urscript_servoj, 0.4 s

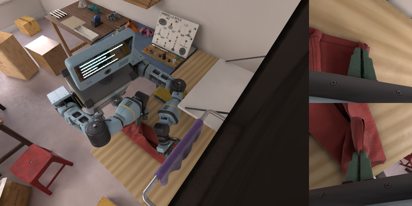R joints 136 -3 -98 106 -77 97 -69, 353 28 882, 5 -31 -95, -9 -95 30, 3. L joints 112 21 -87 90 -126 66 -90, 642 27 825, 53 -21 -82, 17 -92 35, 3. Torso joints 329. Base. Camera 849 -224 1854, -45 37 -81, 67 74 -4
servoj([2.3744, -0.0501, -1.7057, 1.8444, -1.3370, 1.6856, -1.1983]) # right
rq_move(249) # right
servoj([1.9601, 0.3735, -1.5252, 1.5735, -2.2009, 1.1573, -1.5621]) # left
rq_move(249) # left
set_torso([0.329])
set_base([0.000, 0.000, 0.0000])

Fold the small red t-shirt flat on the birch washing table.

servoj([2.3073, -0.1875, -1.8020, 1.7260, -1.3935, 1.6536, -1.0276]) # right
rq_move(255) # right
servoj([1.9072, 0.4366, -1.5174, 1.6118, -2.2376, 1.0726, -1.5475]) # left
rq_move(254) # left
set_base([0.000, 0.000, 0.0002])
